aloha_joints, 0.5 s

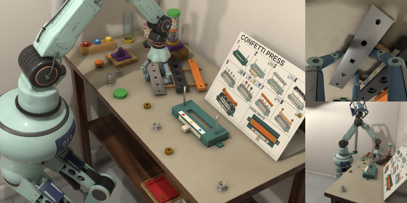R joints -54 30 106 -14 40 36, 261 391 800, -1 -1 -100, 88 47 -1, 79, tips 0 -46 146, 42 24 147, -42 24 147. Torso joints 174. Camera 811 -1180 1895, -28 76 -59, 94 34 0
[-0.936, 0.515, 1.844, -0.241, 0.694, 0.625, 0.55, 0.000, -0.046, 0.146, 0.042, 0.024, 0.147, -0.042, 0.024, 0.147, 0.174]

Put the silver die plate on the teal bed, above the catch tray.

[-0.935, 0.519, 1.845, -0.244, 0.687, 0.627, 0.45, 0.000, -0.043, 0.147, 0.034, 0.019, 0.147, -0.034, 0.019, 0.147, 0.174]
